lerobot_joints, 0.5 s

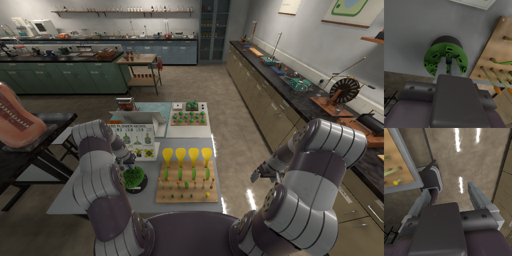R joints 36 10 37 108 0 25 -36, 315 -374 229, 0 0 -100, 0 -100 0, 94. L joints 28 47 17 90 0 26 -28, 438 389 142, 1 0 -100, 1 -100 0, 13. Torso joints 832. Base. Camera 24 0 900, 71 0 -70, 0 -100 0
{"right_j1.pos": 36.2, "right_j2.pos": 9.9, "right_j3.pos": 37.1, "right_j4.pos": 107.6, "right_j5.pos": -0.1, "right_j6.pos": 25.4, "right_j7.pos": -36.1, "right_grip.pos": 100, "left_j1.pos": 28.0, "left_j2.pos": 46.7, "left_j3.pos": 16.6, "left_j4.pos": 90.1, "left_j5.pos": 0.5, "left_j6.pos": 26.3, "left_j7.pos": -28.0, "left_grip.pos": 13, "t1.pos": 832.3, "forward.pos": 0.0, "left.pos": 0.0, "turn_left.pos": 0.0}

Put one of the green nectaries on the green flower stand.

{"right_j1.pos": 36.1, "right_j2.pos": 10.0, "right_j3.pos": 37.1, "right_j4.pos": 107.5, "right_j5.pos": -0.1, "right_j6.pos": 25.5, "right_j7.pos": -36.0, "right_grip.pos": 100, "left_j1.pos": 28.1, "left_j2.pos": 48.5, "left_j3.pos": 17.0, "left_j4.pos": 89.0, "left_j5.pos": 0.5, "left_j6.pos": 25.2, "left_j7.pos": -28.1, "left_grip.pos": 3, "t1.pos": 832.3, "forward.pos": 0.0, "left.pos": 0.0, "turn_left.pos": 0.0}
